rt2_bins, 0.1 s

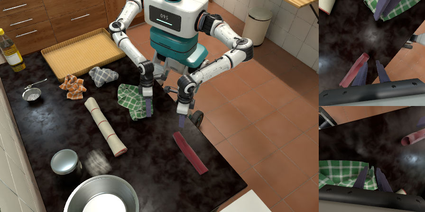R 523 160 798, 21 18 -96, 75 60 28, 34. L 516 358 858, 0 0 -100, -93 -36 0, 32. Base. Camera 1216 708 1897, -53 -37 -77, -57 82 0

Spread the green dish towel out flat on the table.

0 128 128 128 128 128 128 255 128 128 128 128 128 128 191 128 128 128
